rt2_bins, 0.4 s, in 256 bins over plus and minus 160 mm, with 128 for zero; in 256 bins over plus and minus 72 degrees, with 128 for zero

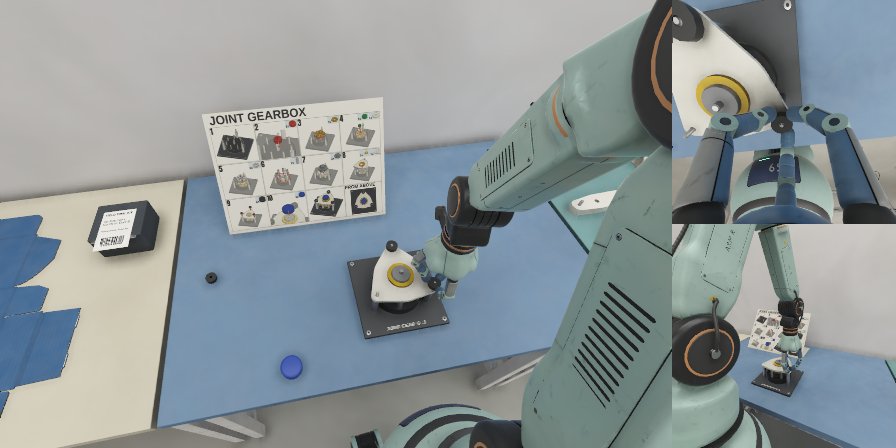R 306 -61 96, 0 0 -100, -62 -79 0, 19, tips 0 -19 146, 14 4 146, -14 14 147. Base. Camera 43 197 700, 59 -11 -80, -18 -98 0

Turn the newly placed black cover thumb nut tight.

0 128 128 128 128 128 128 192 128 118 129 140 134 129 119 134 129 128 128 128
